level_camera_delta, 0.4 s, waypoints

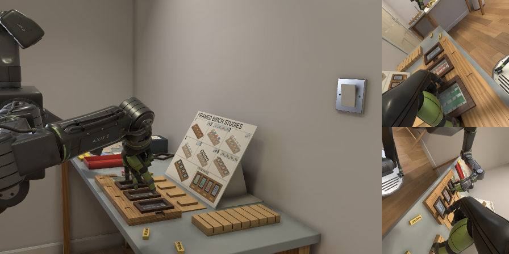R -109 296 940, 36 91 22, -50 0 86, 47, tips 15 4 125, 15 90 126, 6 43 74, -10 41 66, -21 39 60. L -201 424 1329, 1 100 2, -45 -1 89, 54, tips 15 0 124, 15 -94 125, 6 -44 74, -10 -40 66, -21 -39 59. Base. Camera 461, 0 16 99, 100 -3 0

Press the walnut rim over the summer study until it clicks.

R500500500t500500500i500499500m500500500r500500500l500500500 L500499500500501500482t500488501i501513501m500500497r500500497l500500498 B500500500
